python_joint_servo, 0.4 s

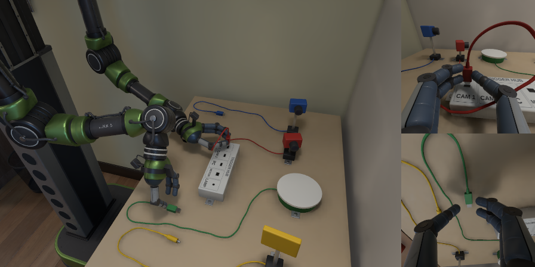R joints -16 3 95 -41 -103 -77, 495 -182 60, 12 0 -99, 5 100 0, 28, tips 0 -23 146, 12 22 146, -12 22 146. L joints -15 -8 77 119 -24 -32, 593 89 75, 99 7 -12, 7 -100 -7, 12, tips 0 14 144, 12 -17 145, -12 -15 146. Torso joints 717. Base. Camera 778 -610 705, -28 72 -64, 94 32 -5
right.servo_j([-0.274, 0.060, 1.667, -0.714, -1.803, -1.345])
right.gripper.move(0.028)
right.move_thumb(0.000, -0.023, 0.146)
right.move_index(0.012, 0.022, 0.146)
right.move_middle(-0.012, 0.022, 0.146)
left.servo_j([-0.268, -0.132, 1.348, 2.068, -0.410, -0.566])
left.gripper.move(0.012)
left.move_thumb(0.000, 0.014, 0.144)
left.move_index(0.012, -0.017, 0.145)
left.move_middle(-0.012, -0.015, 0.146)
torso.move(0.717)
base.move(0.000, 0.000, 0.000)

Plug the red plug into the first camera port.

right.move_thumb(0.000, -0.023, 0.145)
left.servo_j([-0.259, -0.115, 1.287, 2.153, -0.453, -0.674])
left.gripper.move(0.000)
left.move_thumb(0.000, -0.003, 0.136)
left.move_index(0.012, -0.004, 0.141)
left.move_middle(-0.012, 0.000, 0.140)
